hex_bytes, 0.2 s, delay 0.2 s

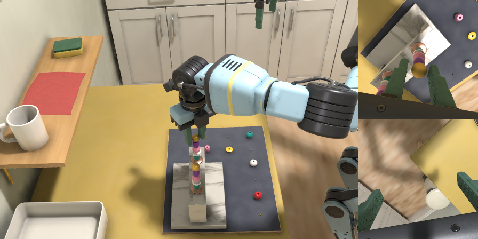R 235 677 1184, 0 100 0, -50 0 -87, 110. L -13 772 744, -1 100 1, 85 0 52, 31. Camera 974, -5 69 73, 100 7 0

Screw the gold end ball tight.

8008008008008008000008008008008008027ECD98
